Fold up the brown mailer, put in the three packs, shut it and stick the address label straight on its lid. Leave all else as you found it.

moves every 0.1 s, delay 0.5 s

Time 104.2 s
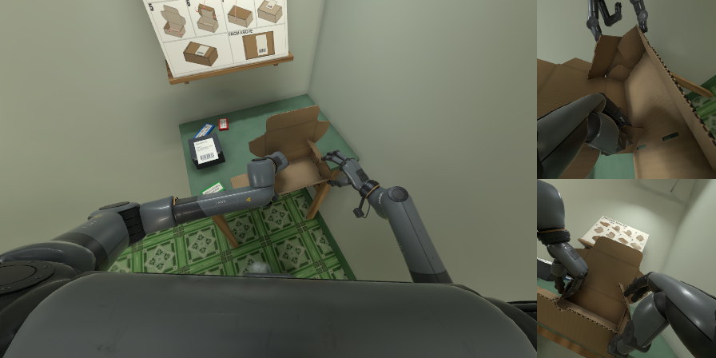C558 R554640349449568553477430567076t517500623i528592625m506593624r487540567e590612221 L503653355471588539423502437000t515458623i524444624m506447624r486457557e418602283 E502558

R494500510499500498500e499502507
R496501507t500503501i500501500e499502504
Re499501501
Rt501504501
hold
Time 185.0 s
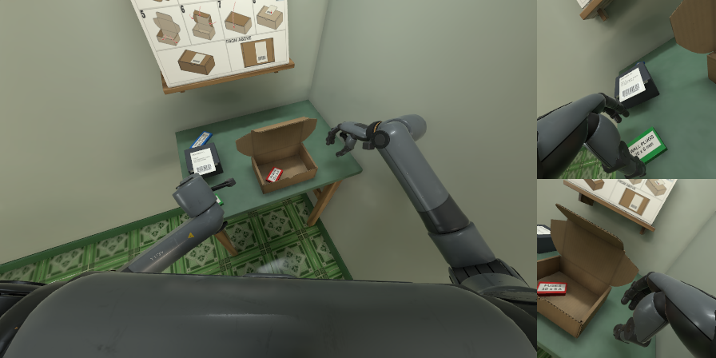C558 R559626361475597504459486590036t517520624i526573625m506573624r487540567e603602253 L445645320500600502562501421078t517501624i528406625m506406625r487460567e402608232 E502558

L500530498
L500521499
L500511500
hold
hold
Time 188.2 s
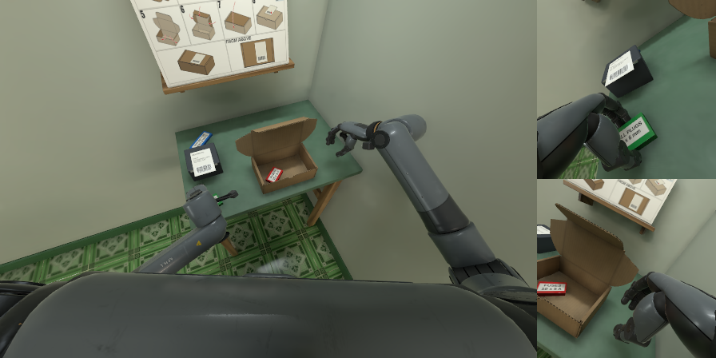C558 R559626361475597504459486590036t517520624i526573625m506573624r487540567e603602253 L445658319499600501562502421048t517487624i526422625m506422625r487460567e403608230 E502558

Lr500500497
Lt502481497i499510499m500510498r500500497
L500498500r500500497
L500484500r500500497
L501466500500501500500
L504454501500503500500r500499497e496498509
L508451504500504500500e498500517
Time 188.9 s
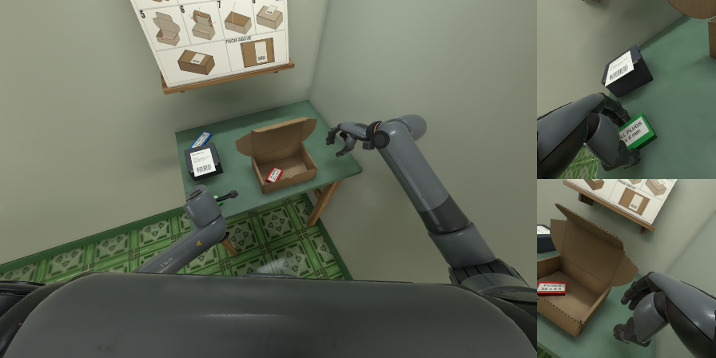C558 R559626361475597504459486590036t517520624i526573625m506573624r487540567e603602253 L445658319499600501562502421044t516484623i526424625m506423624r487460562e403608230 E502558

L519460510500506501500
L531473515500507501500r500499499
L542485520500508500500
L548494523500509500500
L550497523500509500500e529508542
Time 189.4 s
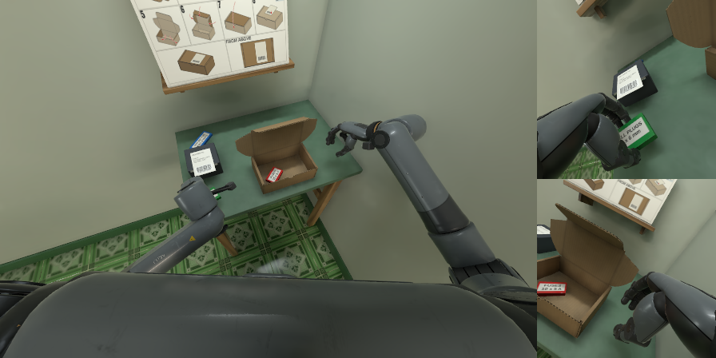C558 R559626361475597504459486590036t517520624i526573625m506573624r487540567e603602253 L447640320500600502559502419044t517485623i526424625m506424625r487459558e402608233 E502558

L550498523500508499500e530504540
L550499523500506499500e534502537
L551499522500505500500e537500534
L551500521500504500500e538498532
L551501521500503499500e539495529
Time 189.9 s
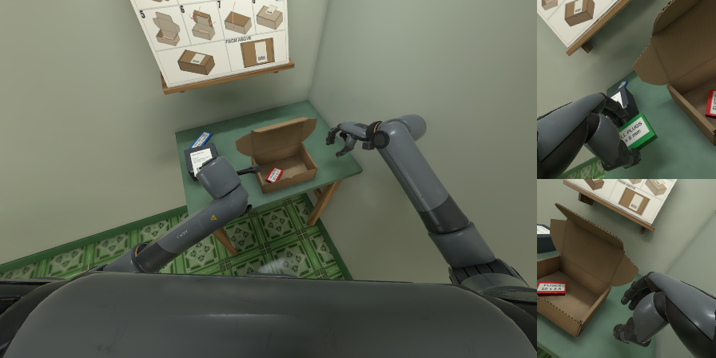C558 R558626361475597504459486590036t517520624i526573625m506573624r487540567e603602253 L469632331499600502546502411044t517485623i526424625m506424625r487458557e414614254 E502558

L551501521e540493526
L551501521501501499500e541490524
L550504521501501499500e540487521
L547507522500501499500e538485518
L537519522500501499500e530487513
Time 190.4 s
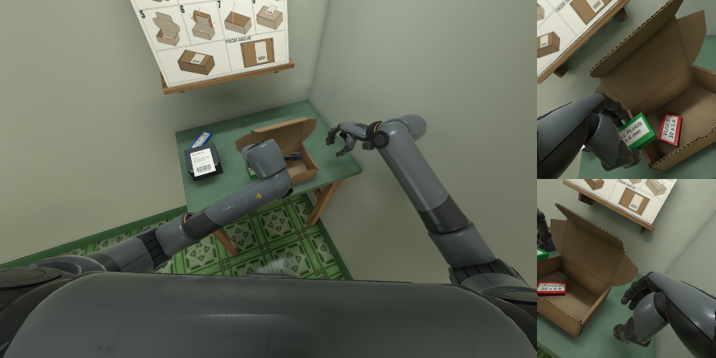C558 R558626361475597504459486590036t517520624i526573625m506573624r487540567e603602253 L496632343499600501538502407044t517485623i526424625m506424625r487458557e434613273 E502558

L525533521
L513541515
L504543507
L500538502e498502499
L499528500e494499504
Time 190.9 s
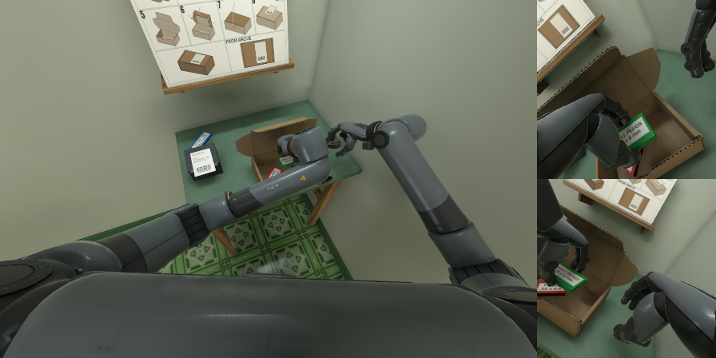C558 R558626361475597504459486590036t517520624i526573625m506573624r487540567e603602253 L522637355499600501536501407044t517485623i526424625m506424625r487458557e456606285 E502558

L498516501e495498504
hold
L499501500
hold
Lt501484498i499508499m500508498r500499499
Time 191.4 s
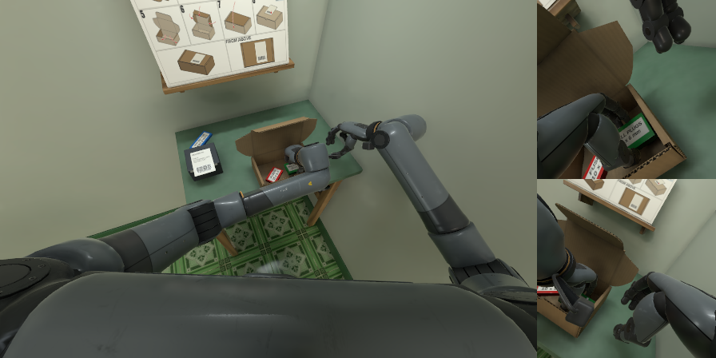C558 R559625361475597504459486590036t517520624i526573625m506573624r487540567e603602253 L525656360499600502536502407044t517485623i526424625m506424625r487458557e459604286 E502558

Lt501493499i500503499m500503499r500499500
L500501500t500501500i500499500m500499500r500501500
Lt500501500i500499500m500499500r500501501
Lt500502500i500498500m500499500
Lt500502500i500498500m500498500
Lt500504500i500495500m500495500
Lt500507500i501494500m500493500r500501504
Lt500508500r500502506
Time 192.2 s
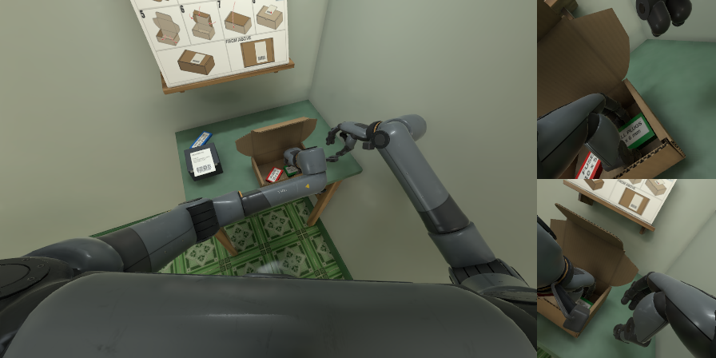C558 R559626361475597504459486590036t517520624i526573625m506573624r487540567e603602253 L525658360500600502536502407048t517487623i526422625m506422625r487458557e459604286 E502558

Lt500507500r500502506
Lr500500505
hold
Lr500500502
Lt501501500r500500501
Lt501500500
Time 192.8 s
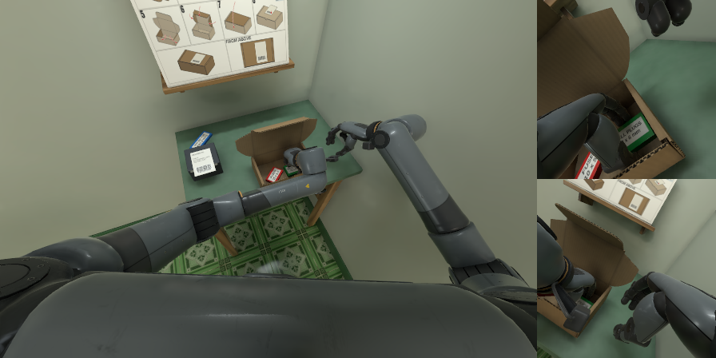C558 R559626361475597504459486590036t517520624i526573625m506573624r487540567e603602253 L525658360500600502536502407062t517494623i527415625m506415625r487460563e459604286 E502558

L500499500t501502500i500497500m500498500
L500482499t500507500i501492500m500493500
L499460498t500505500
L495449493t500502500
L489451486i500499500e486500503
L476464481501500500500
L463479479501499500500
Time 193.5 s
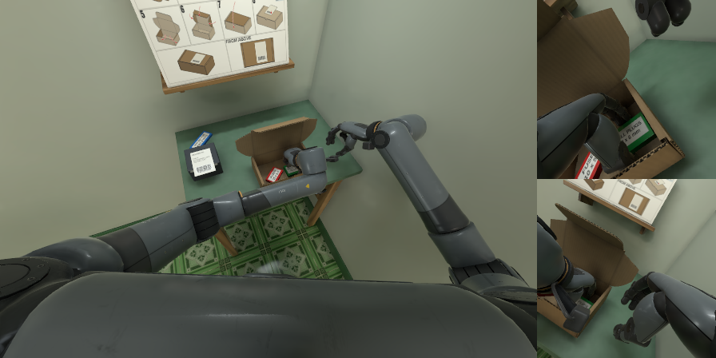C558 R558626361475597504459486590036t517520624i526573625m506573624r487540567e603602253 L525655359500600502536502407069t517497623i527412625m506412625r487460566e458604286 E502558

L454491479501498500500
L450497479501498499500
L448499478501498499500e454510475
L448499478501498499500e454506473
L448500479501497499500e456503469
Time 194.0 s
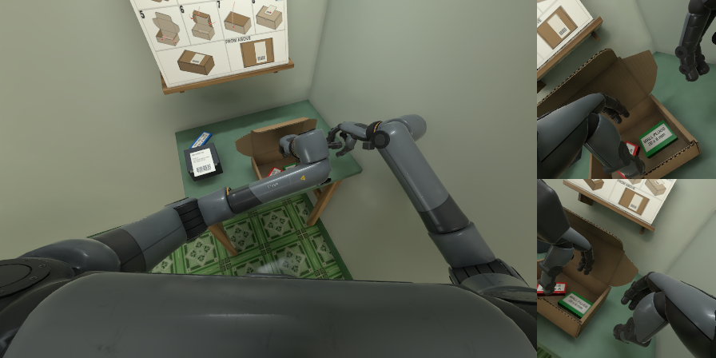C558 R558626361475597504459486590036t517520624i526573625m506573624r487540567e603602253 L516634352500600503536503407075t517500623i528408625m506408625r487460566e447607284 E502558

L448500479e457500466
L448499482501497500500e458496466
L450499487501497499500e461493468
L453500501500495499500e470491477
L456500516500493500500e480491489
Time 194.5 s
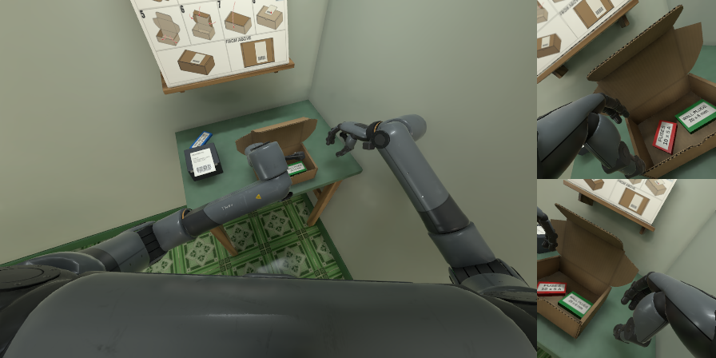C558 R559626361475597504459486590036t517520624i526573625m506573624r487540567e603602253 L486632339503600507541505409075t517500623i528408625m506408625r487460566e423612270 E502558

L461499529500492501500e489492502
L465499538500492501500e497494513
L471499545500491500500e503495522
L476500548500491500500
L479500550501491500500
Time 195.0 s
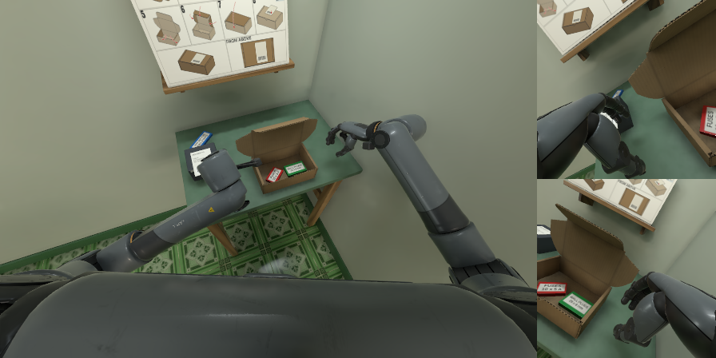C558 R559625362475597504459485590036t517520624i526573625m506573624r487540567e603602254 L462632338504600508547505412075t517500623i528408625m506408625r487460566e405608256 E502558

L479500550501491500500
L476500548501491500500
L473501547500491500500e509487529
L470502545500491501500e508485529
L468503543501491501500e509485527
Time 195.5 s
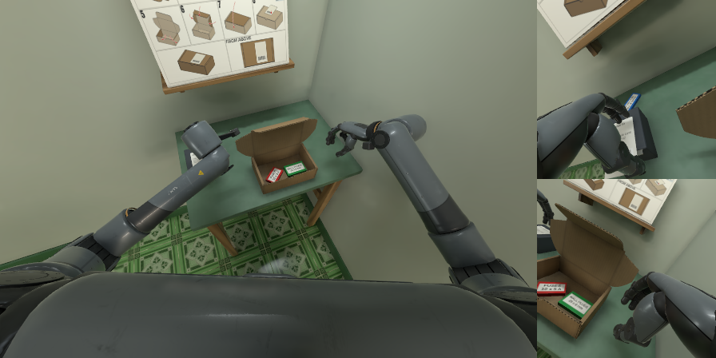C558 R559626361475597504459486590036t517520624i526573625m506573624r487540567e603602253 L447631362503600508561505421075t517500623i528408625m506408625r487460566e407605267 E502558

L469507540501491500500e511486524
L472511536501492500500
L480523523501492501500
L490535510501492501500
L496529502501495501500
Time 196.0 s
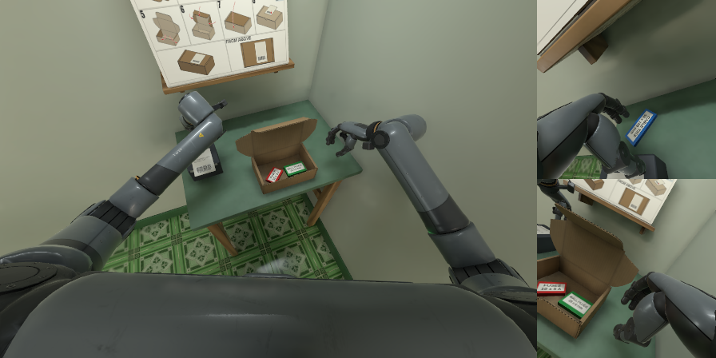C558 R559626361475597504459486590036t517520624i526573625m506573624r487540567e603602253 L431632387501600508573505432075t517500623i528408625m506408625r487460566e413598283 E502558

L500512500501498500500
hold
L500501499
L500502499
L501513499
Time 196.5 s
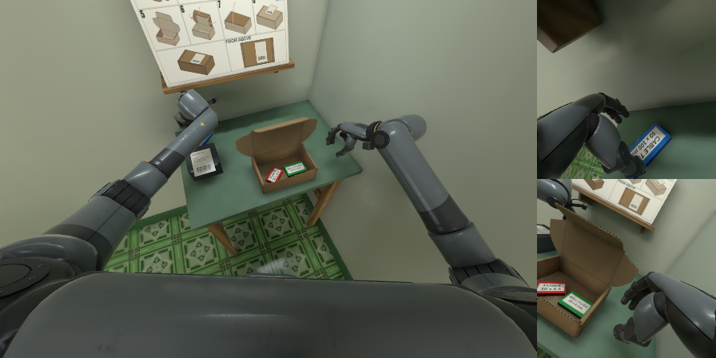C558 R559626361475597504459486590036t517520624i526573625m506573624r487540567e603602253 L421644397500600508582505443075t517500623i528408625m506408625r487460566e420595291 E502558

L501528499
L501530499
L501522500
L501512500
hold
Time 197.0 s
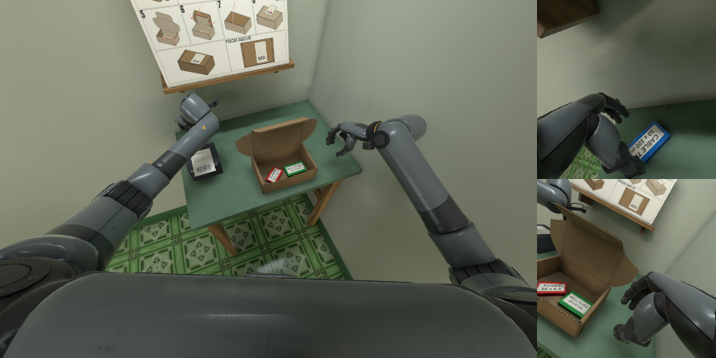C558 R559626361475597504459486590036t517520624i526573625m506573624r487540567e603602253 L421649397500600509582505444075t517500623i528408625m506408625r487460566e421596291 E502558

hold
hold
hold
L500502500
L500504500
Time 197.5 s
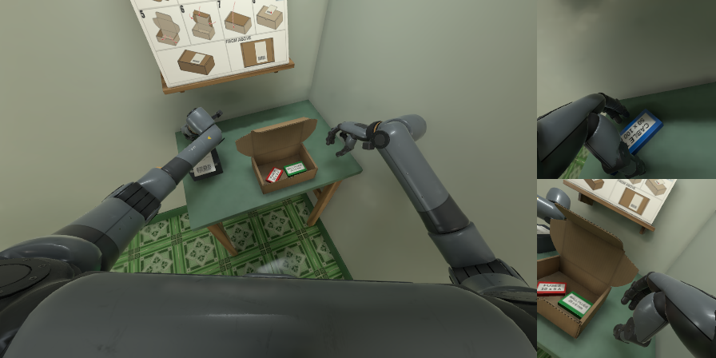C558 R559626361475597504459486590036t517520624i526573625m506573624r487540567e603602253 L421657397500600509582505443075t517500623i528408625m506408625r487460566e424598291 E502558

L500504500
L500500500t500499500
hold
hold
hold
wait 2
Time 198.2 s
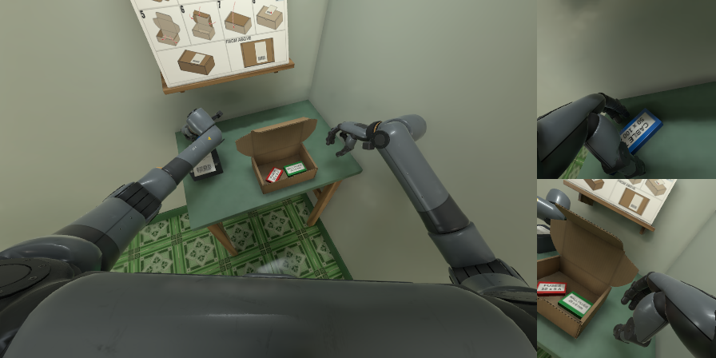C558 R559625361475597504459485590036t517520624i526573625m506573624r487540567e603602253 L421658397500600509582505443075t517500623i528408625m506408625r487460566e424598291 E502558

L500499500t500496500i500503500m500503500
Lt500494500i500505500m500505500
Lt500494500i500505500m500505500
Lt500494500i500505500m500505500
Lt500495500i500505500m500505500
Lt500495500i500505500m500505500
Lt500496500i500505500m500505500
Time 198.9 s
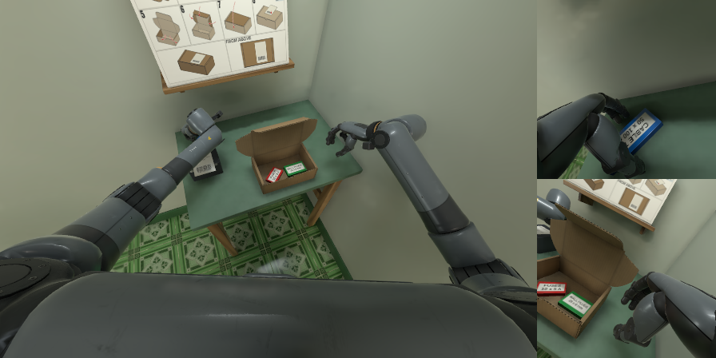C558 R559626361475597504459486590036t517520624i526573625m506573624r487540567e603602253 L421658397500600509582505444071t517497623i528409625m506409625r487460566e424598291 E502558

Lt500496500i500505500m500505500
Lt500496500i500505500m500505500
Lt500496500i500505500m500505500
Lt500496500i500505500m500505500
Lt500501500i500499500m500505500
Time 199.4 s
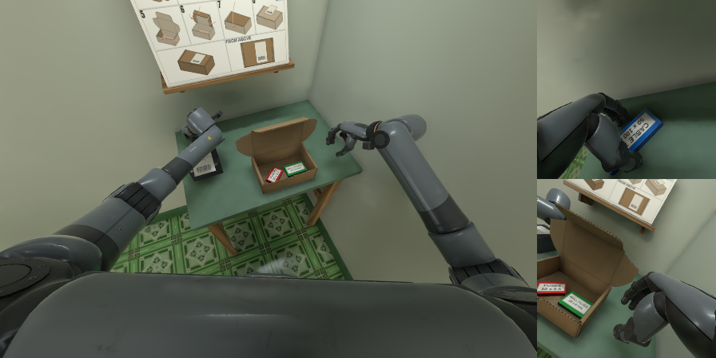C558 R559626361475597504459486590036t517520624i526573625m506573624r487540567e603602253 L421658397500600509582505444055t517489623i527417625m506417625r487460566e424598291 E502558

Li500499500m500505500
Lt500499500i500501500m500501500
Lt500491499i500505499m500502499r500500499
Lt501483498i499508499m500505498r500500497
Lt501480497i499509499m500508497
